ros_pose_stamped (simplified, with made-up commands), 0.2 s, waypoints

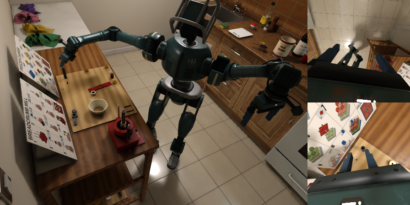R 328 -725 154, 11 -51 -86, -98 -22 0, 38. L 438 432 433, 0 1 -100, 72 -69 0, 110. Base. Camera 1095 266 989, -66 -27 -71, -47 88 10
right_pose: {position: {x: 0.3284, y: -0.7246, z: 0.1541}, orientation: {x: 0.751, y: -0.603, z: 0.209, w: 0.169}}
right_gripper: {position: 0.0378}
left_pose: {position: {x: 0.4381, y: 0.4317, z: 0.4330}, orientation: {x: -0.920, y: -0.393, z: -0.002, w: 0.002}}
left_gripper: {position: 0.1100}
base: {forward: 0.0000, left: 0.0000, turn_left: 0.000}

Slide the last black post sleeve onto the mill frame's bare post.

right_pose: {position: {x: 0.3200, y: -0.7516, z: 0.1201}, orientation: {x: 0.741, y: -0.614, z: 0.210, w: 0.174}}
left_pose: {position: {x: 0.4376, y: 0.4318, z: 0.4334}, orientation: {x: -0.920, y: -0.392, z: 0.000, w: -0.002}}
